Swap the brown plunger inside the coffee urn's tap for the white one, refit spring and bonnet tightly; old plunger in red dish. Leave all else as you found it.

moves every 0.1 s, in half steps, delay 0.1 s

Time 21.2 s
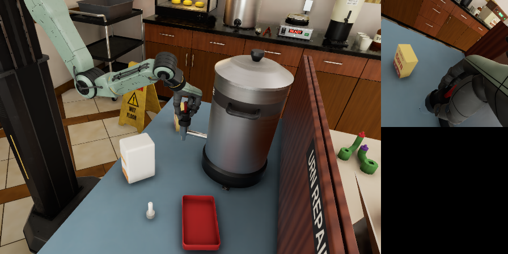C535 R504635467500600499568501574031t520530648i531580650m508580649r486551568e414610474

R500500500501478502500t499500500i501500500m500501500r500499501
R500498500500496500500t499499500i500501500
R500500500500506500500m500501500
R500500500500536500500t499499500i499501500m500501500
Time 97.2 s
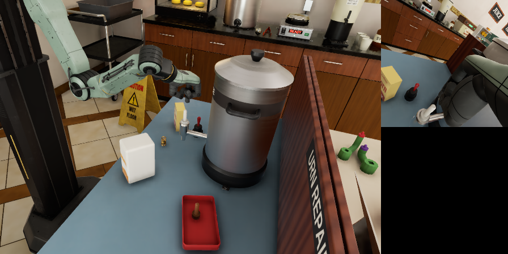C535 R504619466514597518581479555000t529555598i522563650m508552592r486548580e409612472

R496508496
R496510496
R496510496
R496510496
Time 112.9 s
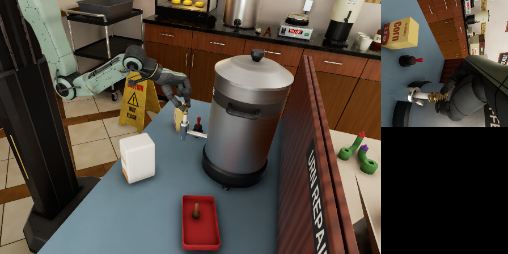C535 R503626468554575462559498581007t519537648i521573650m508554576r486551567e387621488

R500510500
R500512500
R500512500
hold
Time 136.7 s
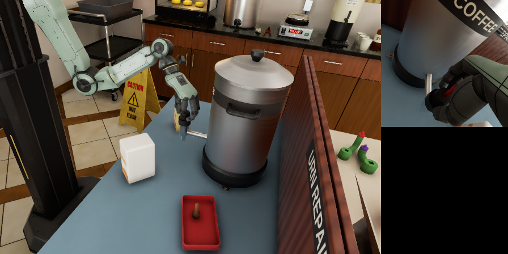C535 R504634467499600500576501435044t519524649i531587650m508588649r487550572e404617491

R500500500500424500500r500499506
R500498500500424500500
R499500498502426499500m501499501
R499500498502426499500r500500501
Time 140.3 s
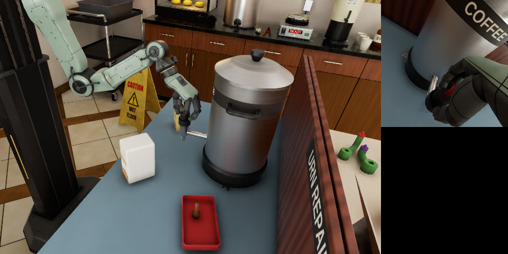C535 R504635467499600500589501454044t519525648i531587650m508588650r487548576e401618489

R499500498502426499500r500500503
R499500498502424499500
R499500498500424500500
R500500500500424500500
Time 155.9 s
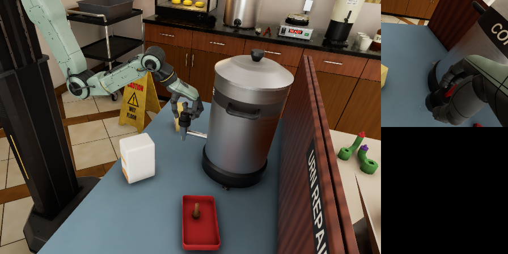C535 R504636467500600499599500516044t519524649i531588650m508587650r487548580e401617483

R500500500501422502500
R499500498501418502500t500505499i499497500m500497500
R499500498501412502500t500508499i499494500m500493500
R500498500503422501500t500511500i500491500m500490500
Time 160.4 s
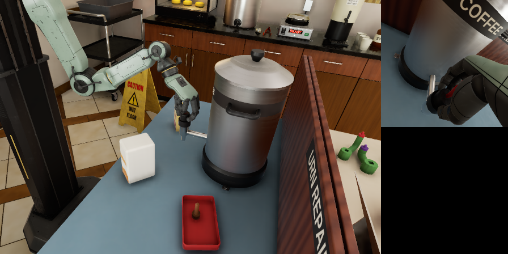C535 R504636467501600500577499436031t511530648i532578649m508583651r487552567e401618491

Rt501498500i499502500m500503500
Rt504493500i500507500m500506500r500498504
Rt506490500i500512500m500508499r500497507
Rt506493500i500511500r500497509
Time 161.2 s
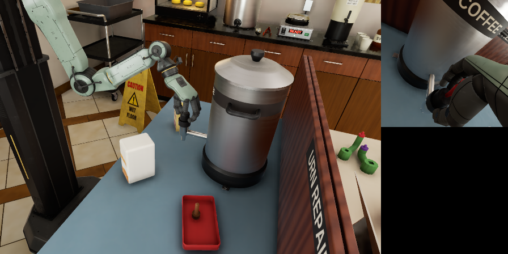C535 R504636467501600500576500435052t518520648i531591650m508591650r487549577e401618491

R494470496496480493500r500500501
R492460497495474491500
R493456499495470489500
R492456502494470488500t501500500
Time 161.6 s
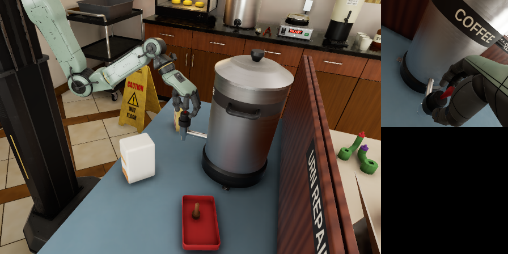C535 R503630467506600498584494445051t519521649i531591650m508591649r487549579e399619490

R492456502494470488500
R489456501495470489500
R486456503495472489500t500498500i500502501m500502501
R475458504495478485500t500495500i500506501m500506501
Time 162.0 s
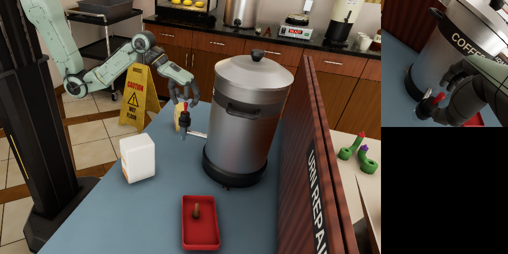C535 R502620467516599496593484467051t520521649i531591650m508591649r487549579e395620489

R463458507495486480500t500492500i500509500m500509500
R446460509495494478500t500490500i500510500m500510500
R437462512496498475500t500490500i500509500m500509500
R445472512496500479500
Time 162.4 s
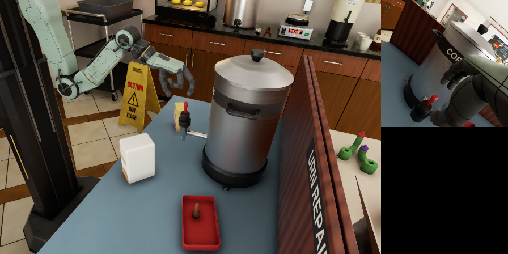C535 R494610468530595493593469479067t519513649i531600650m508600650r487549579e385622490

R463482507497500486500
R483494502
R497500499
hold
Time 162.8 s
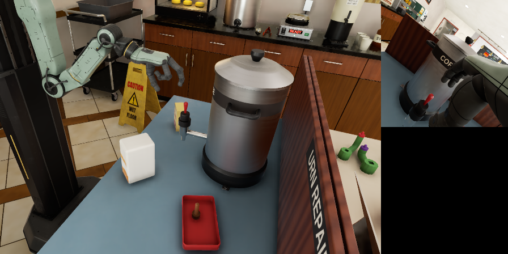C535 R486606470541591491589458480079t519507649i531605650m508605650r487549579e372623493

hold
hold
hold
hold
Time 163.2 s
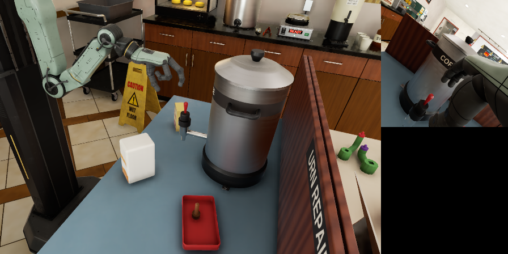C535 R486606470541591492589458480079t519507649i531605650m508606650r487549579e373623493

hold
hold
hold
hold
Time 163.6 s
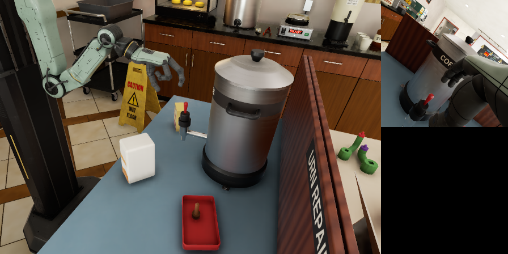C535 R486606470541591492589458480079t519507649i531605650m508606650r487549579e373623493

hold
hold
hold
hold
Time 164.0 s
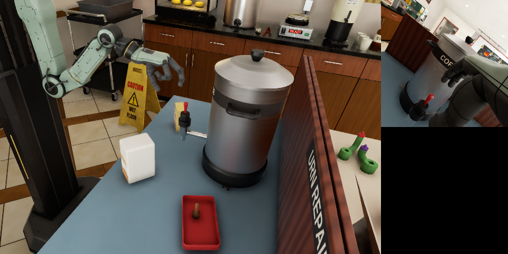C535 R486606470541591492589458480079t519507649i531605650m508606650r487549579e373623493

hold
hold
hold
hold
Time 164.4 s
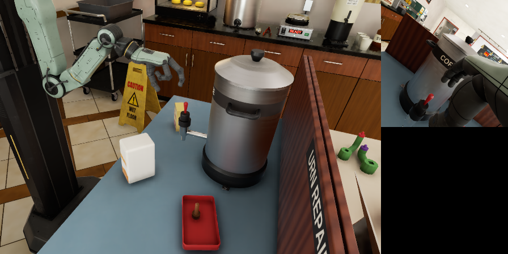C535 R486606470541591492589458480079t519507649i531605650m508606650r487549579e373623493

done
